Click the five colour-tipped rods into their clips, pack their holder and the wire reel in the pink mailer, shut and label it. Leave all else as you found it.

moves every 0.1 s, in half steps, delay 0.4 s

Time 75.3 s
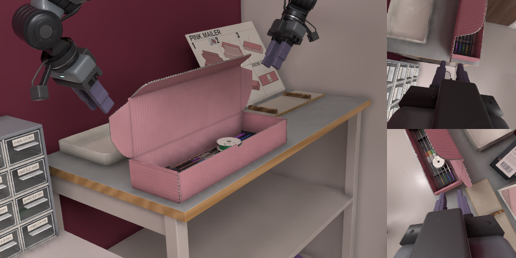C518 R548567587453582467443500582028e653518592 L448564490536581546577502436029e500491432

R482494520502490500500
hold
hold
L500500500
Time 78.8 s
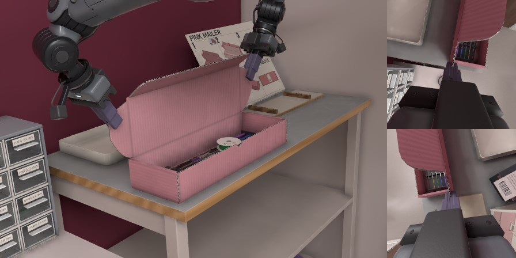C518 R533576592458581459430500571002e631508594 L453576497533582548582501443002e499496430

R509504485500536504500 L516504494506464501500
R509506485503536506500 L516504496508464501500
R507506485503536506500 L516506496508464501500
R507506485501534506500 L516506496508464501500
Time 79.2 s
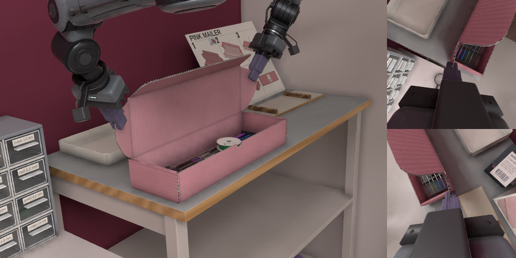C518 R535576590449581472448497586002e642511595 L455576495519582555593503464002e497500410

R505506485501534506500 L516506498508466501500
R505506485501536506500 L516506498510466501500
R505508485501536508500 L516506498510466501500
R503508486501534510500 L516506498510466503500
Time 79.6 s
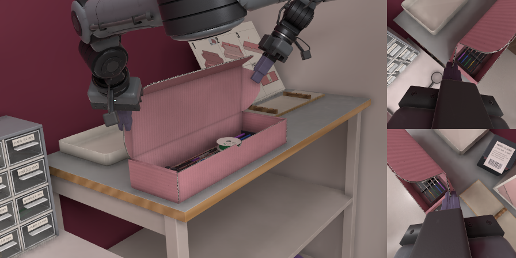C518 R537576587439579488474494596002e652513594 L459576494501579561599507490002e499506392

R503508486501534510500 L516508500512466503500
R503508486501534510500 L516508500512466503500
R501508486501534510500e496516496 L516508500512466503500
R501508486501532512500 L514508501514468503500
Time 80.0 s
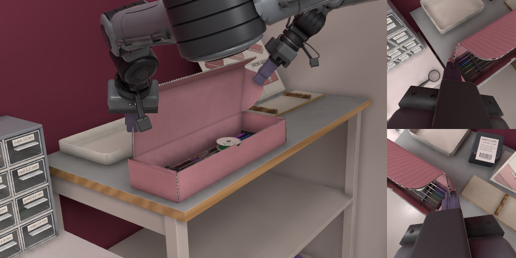C518 R539577583434575507501492600002e658514593 L462577493482575563598509517002e503511382

R500510484501532512500 L514508501514470503500
R500510484501532514500 L516508500514470503500
R500510484502528516500 L516510500517470504500e510520495
R502510482502526516500e483524492 L516510498519472504500
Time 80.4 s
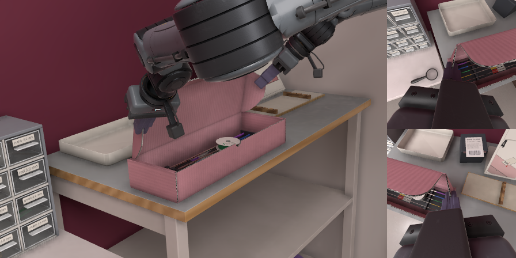C518 R539578580431567528530491595002e659519592 L466578493461568562588509546002e507516376

R502510482500524516500e467518495 L514510499517476504500
R503510486501520514500e457516496 L514510499517482504500
R503512486501518514500 L512510499517484506500
R505512487501516514500 L512512499517484506500
